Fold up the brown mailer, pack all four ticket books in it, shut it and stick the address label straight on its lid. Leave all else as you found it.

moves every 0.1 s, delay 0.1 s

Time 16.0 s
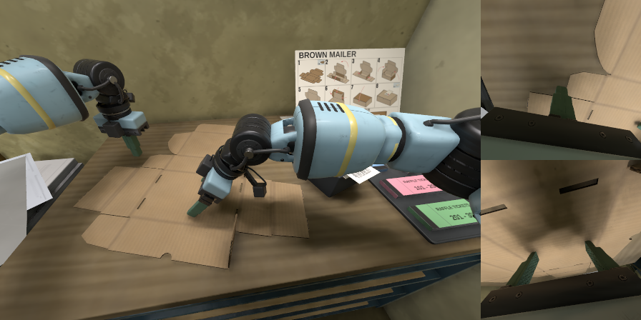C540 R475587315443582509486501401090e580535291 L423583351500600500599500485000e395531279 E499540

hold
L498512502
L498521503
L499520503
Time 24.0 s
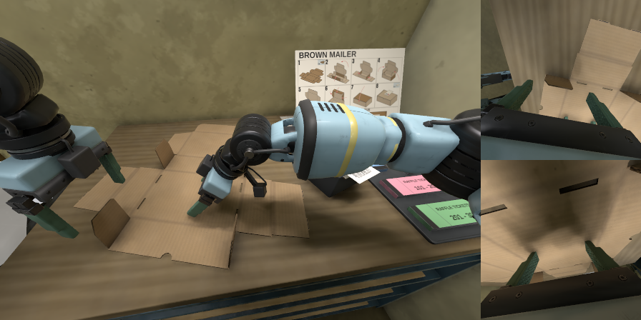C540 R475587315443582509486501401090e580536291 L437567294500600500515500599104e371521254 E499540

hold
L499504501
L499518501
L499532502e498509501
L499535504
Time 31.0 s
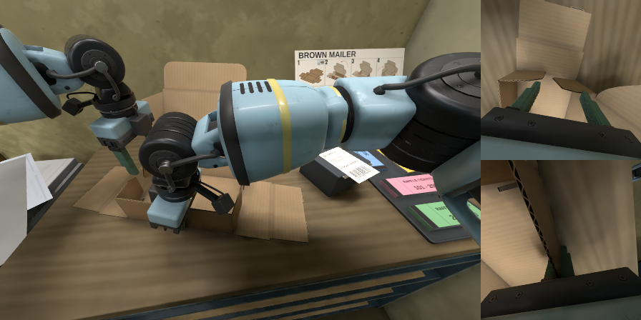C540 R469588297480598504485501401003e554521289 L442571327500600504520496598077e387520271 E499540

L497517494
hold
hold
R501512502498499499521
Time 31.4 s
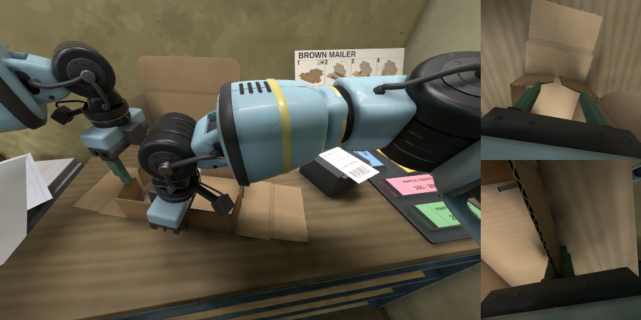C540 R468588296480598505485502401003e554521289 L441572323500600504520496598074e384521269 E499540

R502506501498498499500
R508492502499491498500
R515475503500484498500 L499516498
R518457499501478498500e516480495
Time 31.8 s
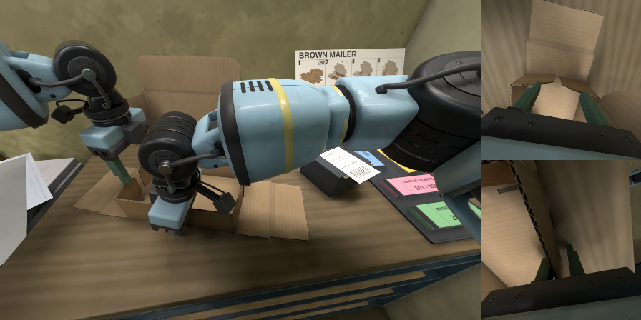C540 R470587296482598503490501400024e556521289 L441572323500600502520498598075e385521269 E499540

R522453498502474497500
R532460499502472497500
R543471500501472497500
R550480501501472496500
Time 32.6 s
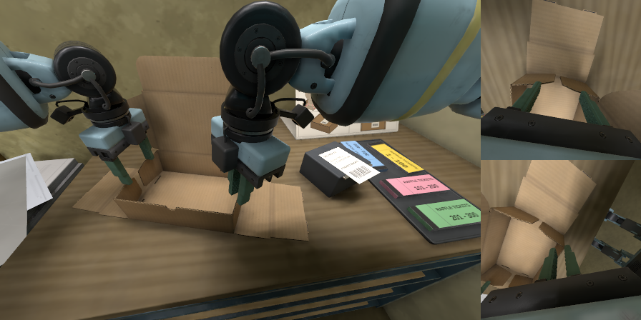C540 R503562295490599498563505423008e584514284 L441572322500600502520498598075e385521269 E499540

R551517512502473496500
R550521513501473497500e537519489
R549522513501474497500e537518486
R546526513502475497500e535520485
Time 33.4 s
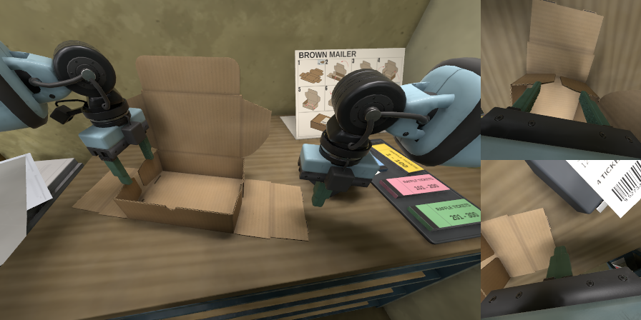C540 R542579303499600500599501483000e613530274 L441572322499600502520498598075e384521268 E499540

hold
hold
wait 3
R499501502
hold
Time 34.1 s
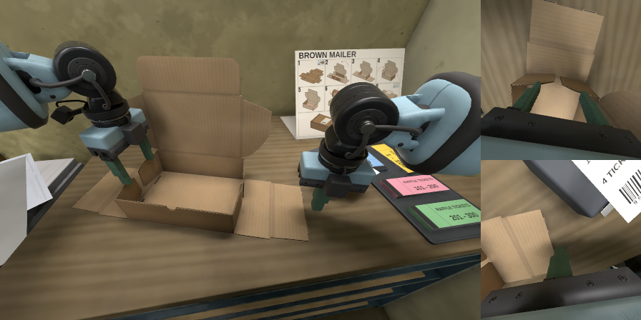C540 R543582303500600500599500483000e614531274 L441572322500600502520498598075e385521269 E499540

R499501502
hold
hold
R499511504500499500500
R498520507
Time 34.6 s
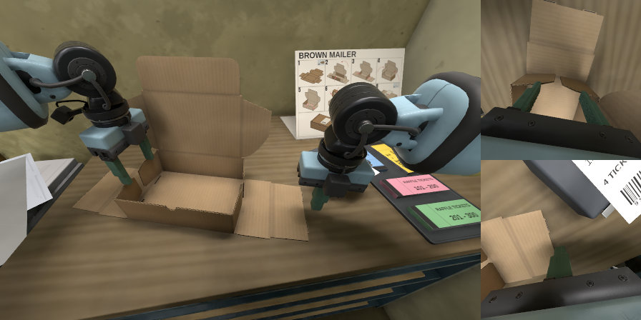C540 R543582303500600500599500483000e613531275 L441572322500600502520498598075e385521269 E499540

R498519506
R497512503
R493506502
R491502502
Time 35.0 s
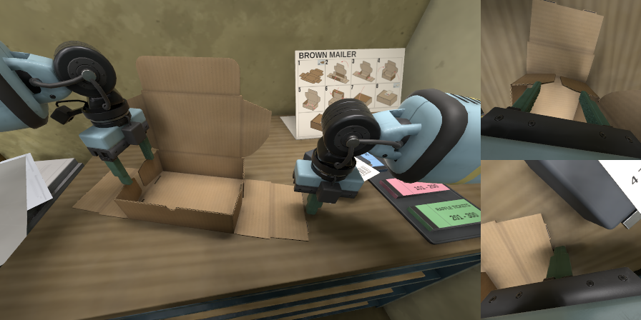C540 R542589305500600500599500484000e613535276 L441572322500600502520498598075e385521269 E499540

R492495502500499503500
R493489502501499507500
R492484502501500512500
R490483502502500515500
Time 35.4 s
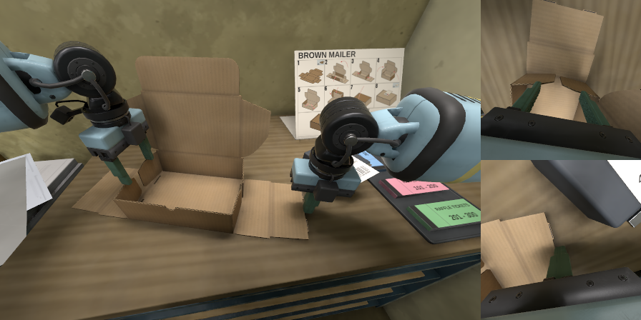C540 R540587305496600501599504484000e612535276 L441572322499600502520498598075e384521269 E499540

R488483503504500517500
R486483503506501517500
R483483503508502517500e514501487
R481485504509502516500
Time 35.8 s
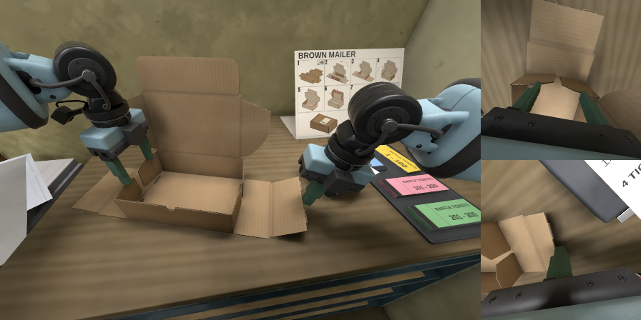C540 R537579306475597506595526485000e619536270 L441572323499600502520498598075e384521269 E499540

R481489505507502514500
R483492506505502512520
R485494507505502511500
R485495507505502510500
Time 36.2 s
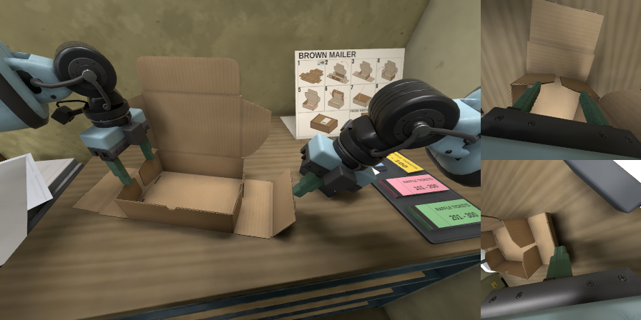C540 R531573307457588517588546486000e623537267 L441572323500600502520498598075e384521269 E499540

R485496507505502510500
R485497505504501511540
R486498505503501511540
R485498504503502511530
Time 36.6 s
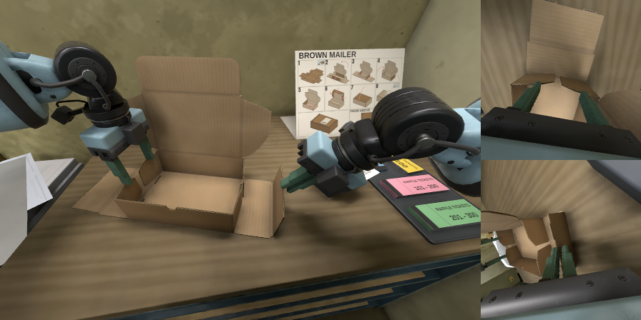C540 R525571309444579524579559488015e624540266 L441572322500600502520498598075e385521269 E499540

R478498505503502508500
R471500505503502506524e486501514
R465503506502502504500e479500520
R464504506502501502522e476501522
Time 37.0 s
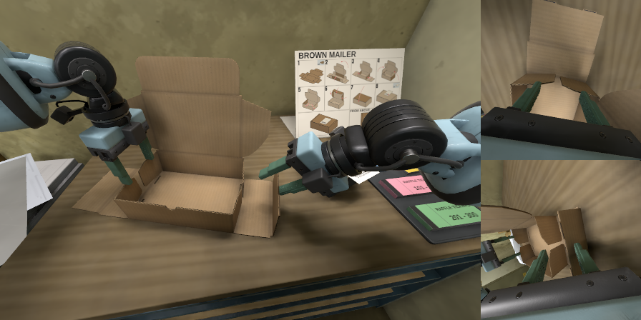C540 R516570310436571529571569489059e622542268 L441572322500600502520498598075e384521269 E499540

R465504506501501497500e469495525
R467502506501502493495
R475502505501502489500
R485503504500501487481
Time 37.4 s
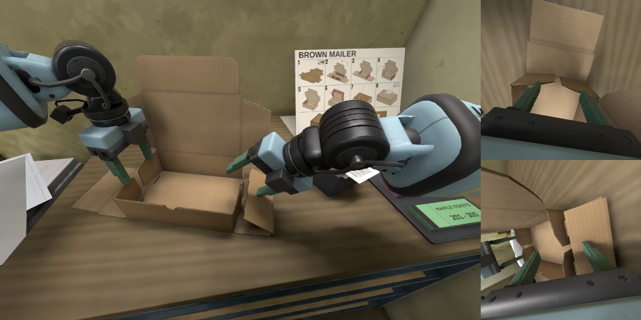C540 R502571312439573532574567488081e609539279 L441572322500600502520498598075e384521269 E499540

R490503503500501486500
R491504502500502486500
R494506502501502486500
R498507502502502487492
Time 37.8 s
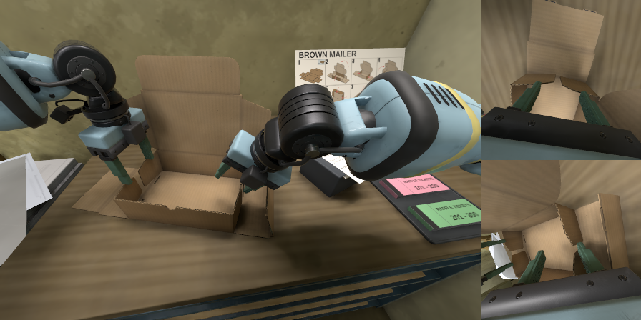C540 R496572313456583533585550487062e596532285 L441572322500600502520498598075e385521269 E499540

R499508502502502487500
R499508502502502486500
R500512501505502485500
R501515501508503485496
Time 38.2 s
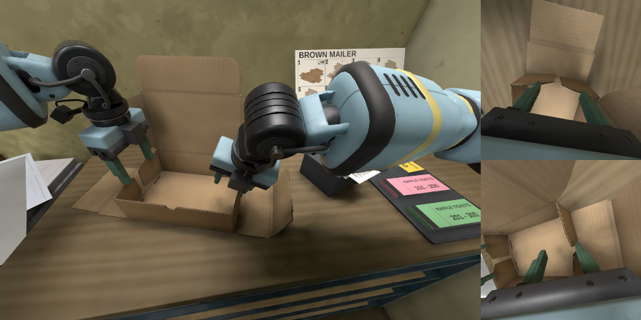C540 R496575313474590536593533485054e586527288 L441572322500600502520498598075e385521269 E499540

R502513501507502487500 L499513499
R503510501505501489487e482491501 L499511499
R503509500504501491500 L499508499
R503508500505501491500 L499506499
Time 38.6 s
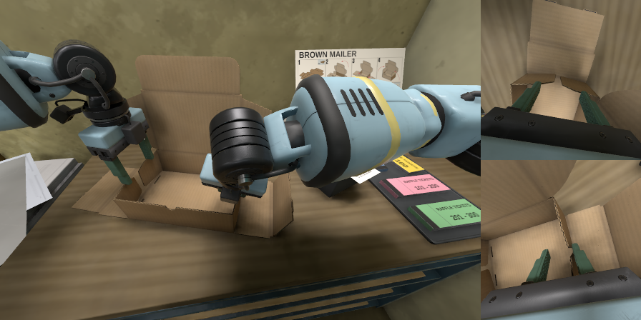C540 R497580313493589546598515485037e576524289 L441572322500600502520499598075e385521268 E499540

R505508500505501490500
R506507500504500490487
R506504501503500493500
R505500502501500497493
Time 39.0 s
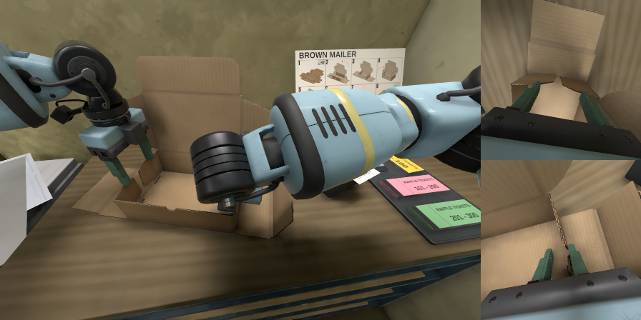C540 R499584313506586551599502485024e570522289 L441572322500600501520499598076e385521268 E499540

R504497503
R503497503500500500483
R501497502
R500496501
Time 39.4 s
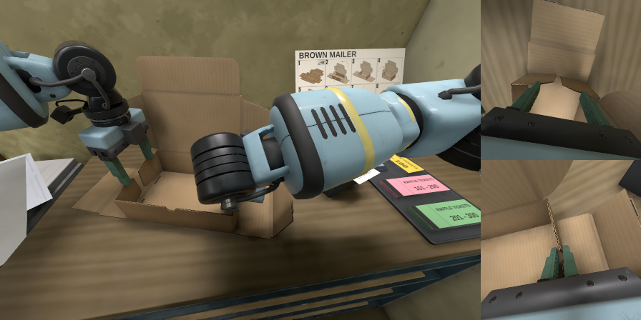C540 R501583314508585552599500484004e571521289 L441572322500600501520499598076e385521268 E499540

hold
hold
hold
R499496499500500501524 L500508499
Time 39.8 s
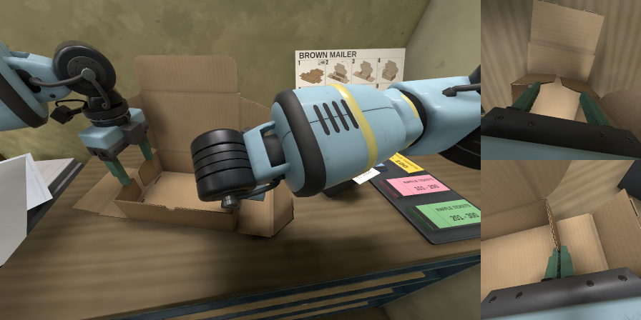C540 R501582314509585552599499485003e571521289 L441572322500600501520499598076e385521268 E499540

R499490496499500501500 L500510499
R498479490496500501500 L500512500
R499470487492500501500 L499514500
R504462485488500502500
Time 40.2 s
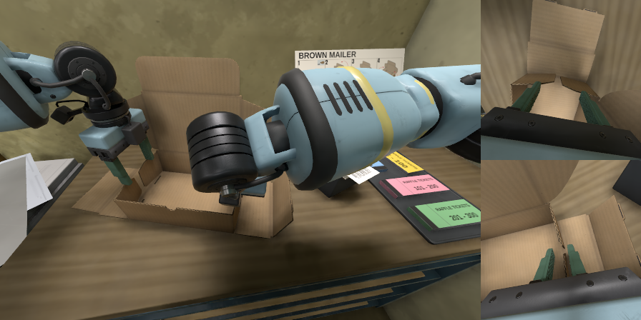C540 R500575311508587549599500485027e571518288 L441572322500600501520499598075e385521269 E499540

R512461485486501502500 L499514499
R529472490486500502500
R544488496486500502474e546503490
R551502500486500502500e550511489
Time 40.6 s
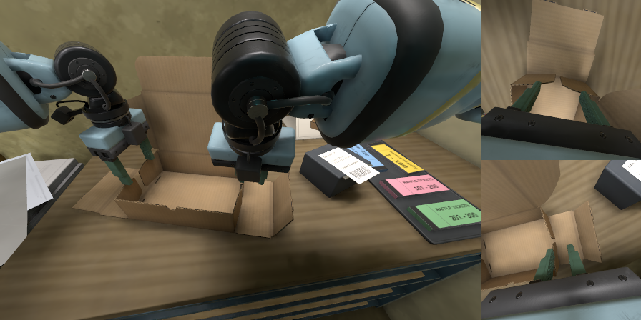C540 R509561305505595532599500485025e580513285 L441572322500600502520498598075e385521269 E499540

R550511501486500502500e548517488
R548520501486500502500
R545527501487500501500
R540532501488500501500
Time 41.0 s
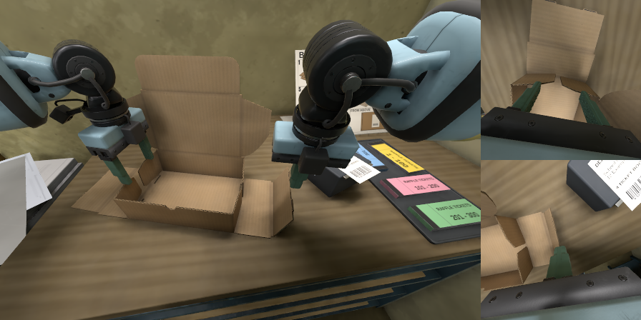C540 R531567305501599512599501485000e601520279 L441572322500600502520498598075e384521268 E499540

R534535501490500501500
R521530501494500500500
R507522501
R500511501
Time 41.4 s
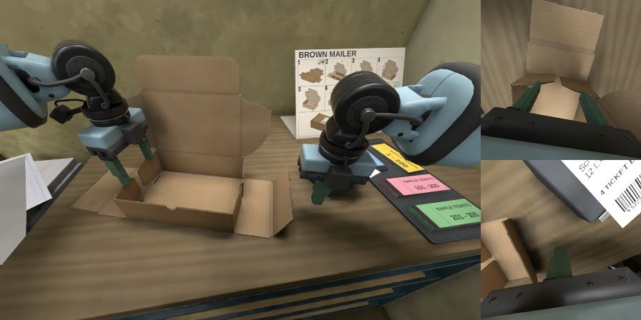C540 R543580304500600500599500485000e613531275 L441572322500600502520498598075e384521268 E499540

R500504501500501500500
Re500496499
hold
hold
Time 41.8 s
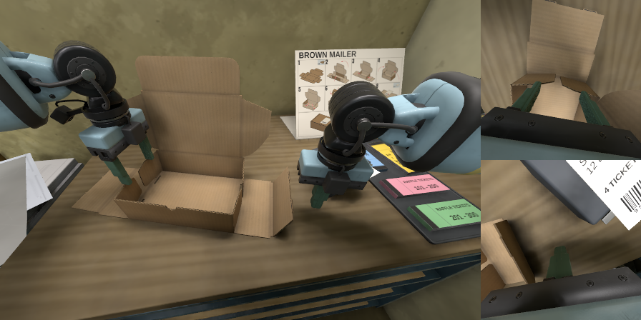C540 R543582305500600500599500484000e613532275 L441572322500600502520498598075e384521269 E499540

R498511503
R497519504500499500500
R496519503
R496512502
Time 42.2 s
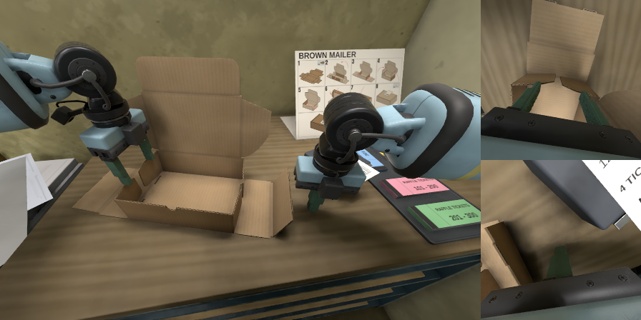C540 R543587305500600500599500485000e613534275 L441572322500600502520498598075e384521269 E499540

R493507502
R491502502
R492495502500500503500
R495489502501500507500
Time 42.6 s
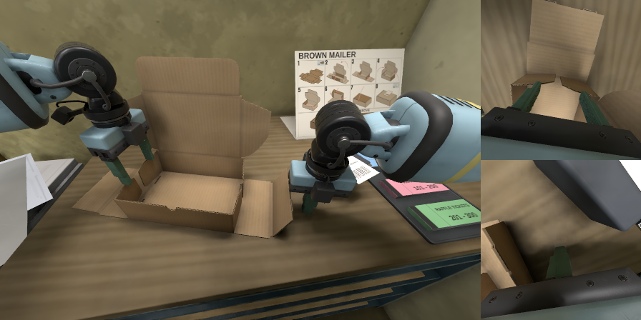C540 R540589306500600500599500485000e611535277 L441572322500600502520498598075e384521269 E499540

R497485502502500511500
R495483501502500514500
R492483502503501515500
R490484503506501516500
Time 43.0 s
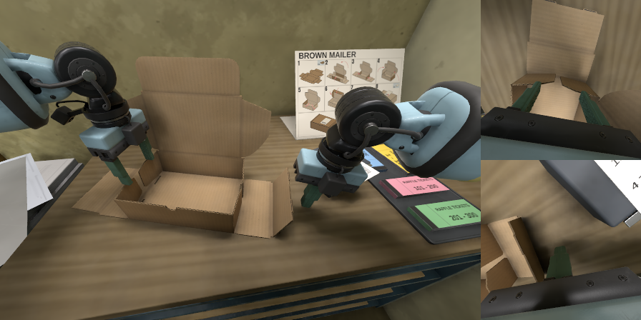C540 R538582306482598503597518485000e616536274 L441572322500600502520498598075e384521269 E499540

R488484503507501516500
R486484503508502515500e513502488
R485488504507502513500e508501492
R486492505505502511520
